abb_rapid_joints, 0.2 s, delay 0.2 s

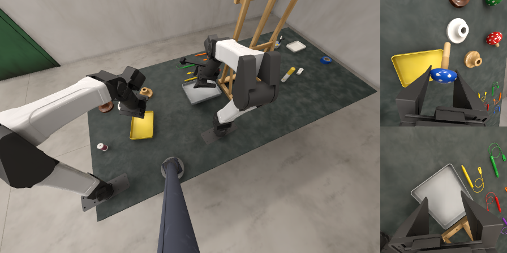R joints -16 -16 126 53 80 103, 346 -306 110, 33 8 -94, 85 -47 25, 75. L joints 54 10 98 59 105 -75, 339 59 122, 34 -3 -94, 74 -60 29, 53. Camera -106 -30 624, 38 -21 -90, -48 -88 0
T_ROB_R: MoveAbsJ [-15.7,-16.1,126.1,52.7,80.2,103.1], vmax, fine, tool0;
T_ROB_R: g_MoveTo 75.0;
T_ROB_L: MoveAbsJ [54.2,10.1,97.9,58.9,105.0,-75.0], vmax, fine, tool0;
T_ROB_L: g_MoveTo 53.0;

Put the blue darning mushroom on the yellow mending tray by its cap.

T_ROB_L: MoveAbsJ [63.7,9.8,108.4,57.0,114.7,-92.9], vmax, fine, tool0;
T_ROB_L: g_MoveTo 43.0;
